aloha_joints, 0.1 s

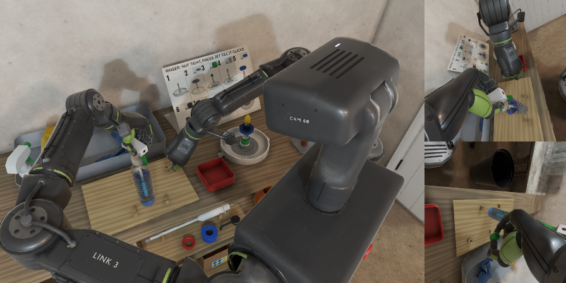R joints 100 38 -109 112 73 -50 -39, 497 -97 978, 62 -24 -75, -19 88 -44, 6, tips 18 31 107, 18 60 108, 6 46 63, -10 43 56, -22 42 51. L joints 97 26 -88 77 117 -67 -39, 520 20 1088, 0 1 -100, -4 100 1, 22, tips 16 -27 124, 22 -64 125, 4 -63 125, -12 -62 122, -27 -61 109. Torso joints 452. Base. Camera -39 350 1694, 48 -55 -68, -75 -67 1
[1.701, 0.453, -1.531, 1.351, 2.049, -1.175, -0.686, 0.23, 0.016, -0.027, 0.124, 0.022, -0.064, 0.125, 0.004, -0.063, 0.125, -0.012, -0.062, 0.122, -0.027, -0.061, 0.109, 1.750, 0.664, -1.898, 1.955, 1.275, -0.878, -0.674, 0.07, 0.018, 0.031, 0.107, 0.018, 0.060, 0.108, 0.006, 0.046, 0.063, -0.010, 0.043, 0.056, -0.022, 0.042, 0.051, 0.452, 0.000, 0.000, 0.000]

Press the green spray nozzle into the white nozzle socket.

[1.700, 0.454, -1.531, 1.351, 2.047, -1.173, -0.686, 0.07, 0.014, -0.059, 0.111, 0.020, -0.044, 0.118, 0.005, -0.054, 0.121, -0.012, -0.058, 0.121, -0.026, -0.058, 0.108, 1.812, 0.614, -1.914, 2.072, 1.161, -0.970, -0.650, 0.00, 0.018, 0.039, 0.102, 0.020, 0.049, 0.103, 0.006, 0.045, 0.063, -0.011, 0.044, 0.055, -0.022, 0.042, 0.051, 0.452, 0.000, 0.000, 0.000]
